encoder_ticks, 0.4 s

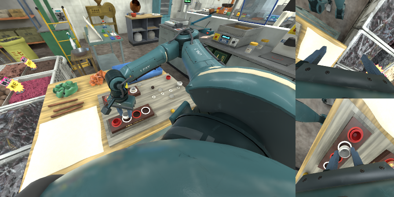R joints 97 52 -110 125 -95 76 -48, 358 -189 86, -1 0 -100, 86 51 -1, 37. L joints -24 128 35 128 121 -73 53, 337 246 245, 0 0 -100, 0 100 0, 110. Torso joints 378. Base. Head -47 47. Camera 84 -58 505, 46 -50 -73, -73 -68 0
3148,2638,798,3469,971,2911,1506,37,1775,3506,2445,3503,3424,1213,2647,110,378,0,0,2048,1512,2583

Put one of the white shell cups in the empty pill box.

3115,2632,782,3457,932,2886,1509,35,1775,3505,2444,3503,3423,1213,2647,110,378,0,0,2048,1513,2583
